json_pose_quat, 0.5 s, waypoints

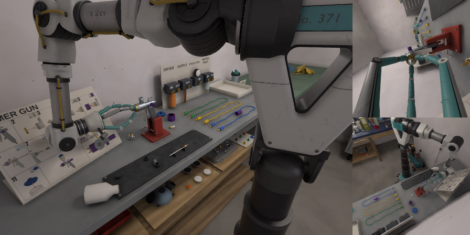R -210 -566 185, -90 43 0, -32 -68 -66, 26, tips 0 -19 199, 17 9 199, -17 10 199. Base. Camera 409 -103 530, -82 -34 -46, -37 93 -2
{"arm": {"position": [-0.210, -0.566, 0.185], "rotation": [0.388, -0.700, -0.100, 0.591], "gripper": 0.026, "thumb": [0.000, -0.019, 0.199], "index": [0.017, 0.009, 0.199], "middle": [-0.017, 0.010, 0.199]}, "base": [0.000, 0.000, 0.000]}

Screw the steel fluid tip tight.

{"arm": {"position": [-0.210, -0.566, 0.184], "rotation": [0.651, -0.526, -0.476, 0.270], "gripper": 0.028, "thumb": [0.000, -0.020, 0.199], "index": [0.018, 0.010, 0.199]}}
